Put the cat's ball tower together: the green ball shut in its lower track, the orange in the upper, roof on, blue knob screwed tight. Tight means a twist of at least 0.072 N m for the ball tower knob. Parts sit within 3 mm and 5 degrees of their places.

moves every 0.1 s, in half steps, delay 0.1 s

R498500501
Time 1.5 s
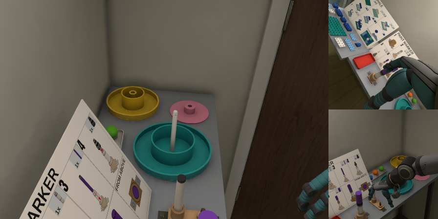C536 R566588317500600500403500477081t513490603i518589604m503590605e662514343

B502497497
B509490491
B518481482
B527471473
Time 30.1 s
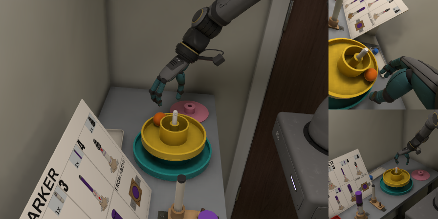C536 R513620429500600500410500456047t512510605i518569605m503569605e580522406

R572568611500542500500
R567570604500538500500
R560566594500536500500
R545558571501532498500e485528537
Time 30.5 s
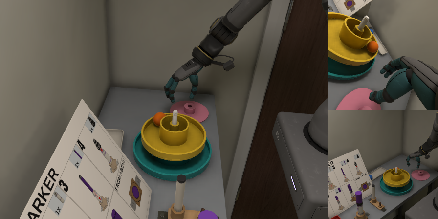C536 R524631445500600499403500476047t512510605i518569605m503569605e579526414

R530548548501526498500e486522527
R515532526
hold
hold
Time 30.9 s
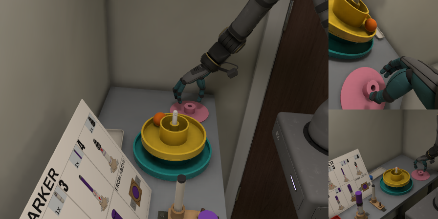C536 R529638453500600500401500489047t512510605i518569605m503569605e577529417

R502502501
hold
hold
R498510499
R498522499
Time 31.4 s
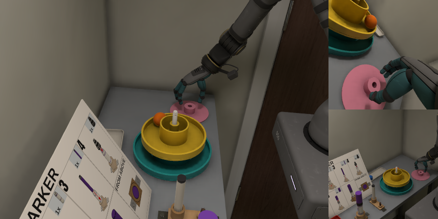C536 R529638453500600500401500490047t512510605i518569605m503569605e577529417

R498530499
R498532499
R498526499
R498522499t500503500i499497500m500497500
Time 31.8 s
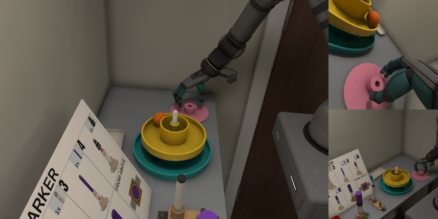C536 R529642453500600500401500490047t512510605i518569605m503569605e575531419

R500514500t500505500i499495500m500495500
R500510500
Rt500505500i500495500m500495500
Rt500504500i500495500m500495500
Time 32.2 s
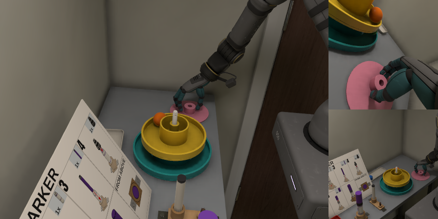C536 R529645453500600500401500490039t513514605i517565606m503565605e574533421

Rt500504500i500495500m500495500
Rt500505500i500494500m500495500
Rt500500499i500499500m500495500
Rt500505499i500497499m500499499
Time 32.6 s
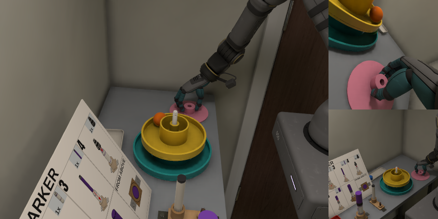C536 R529645453500600500401500490032t513516605i517561606m503559606e574533421

Rt501512497i500493498m500498499
Rt502520495i500488497m500496498
R500494500t502520495i500488497m501494498
R498476499i499487497
R498452493m501493498
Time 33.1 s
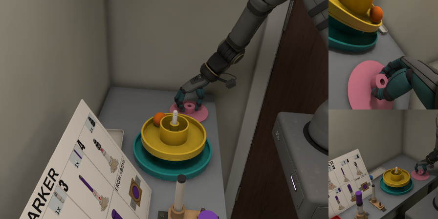C536 R529645453500600500401500490029t513518604i518560605m503560605e575532420

R492422472
R485400446
R475388423
R473386410
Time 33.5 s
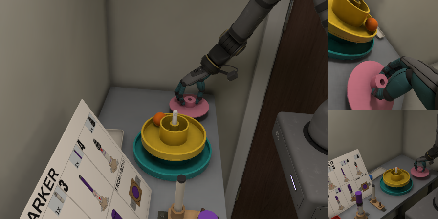C536 R527633448500600500401500490029t513518604i518559605m504559605e581524411

R471386403
R470388401
R469388399
R469388399
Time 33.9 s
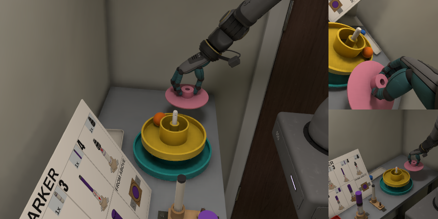C536 R523616434500600500401500490029t513518604i518559605m504559605e593516399

R469388399
R469394399
R469422396
R469460396
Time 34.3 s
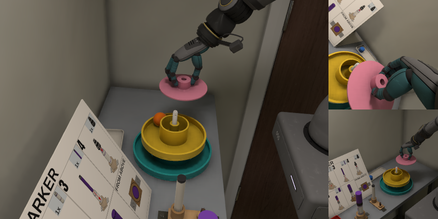C536 R519601420500600500401500489029t513518604i518559605m504559605e602514393

R475516420
R484558448
R492574475
R498566490
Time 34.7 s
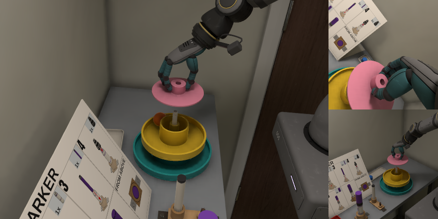C536 R514601406500600500401500489029t513518604i518559605m504559605e602514391

R498544499
hold
hold
hold
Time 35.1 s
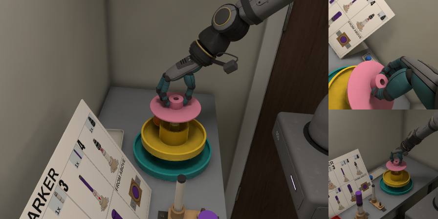C536 R514608406500600500401500490029t513518604i518559605m504559605e599514392

hold
hold
R502504501500500503500
R503510503
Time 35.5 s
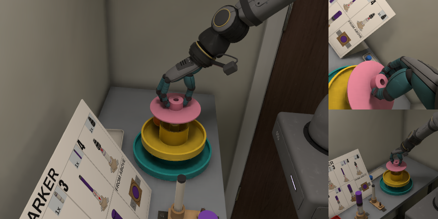C536 R514608406500600500401500490029t513518604i518559605m504559605e599514392

R503514503
R502516501499500502500
R500518500
R500522500
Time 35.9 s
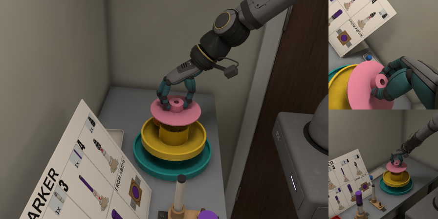C536 R515611406499600500401499490029t513518604i518559605m504559605e598514393

R499532502
R499540502
R499540502
R500538500
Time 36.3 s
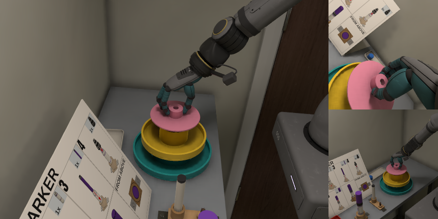C536 R514616406499600500401499490029t513518604i518559605m504559605e594515394

R500528500
R502520501
hold
hold
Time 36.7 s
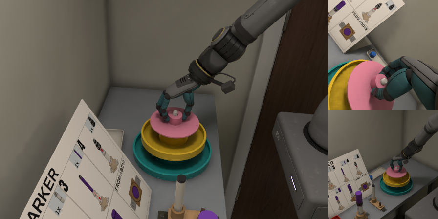C536 R515620406499600500401499490029t513518604i518559605m503559605e591516395

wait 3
Rt500510498i500494498m500497499
Rt500499500i500499500m500499500
Ri500501500m500501500
Rt500498500i500501500m500502500
Rt500498500i500502500m500502500
Rt500497500i500503500m500503500
R497500500t500496500i500505500m500504500
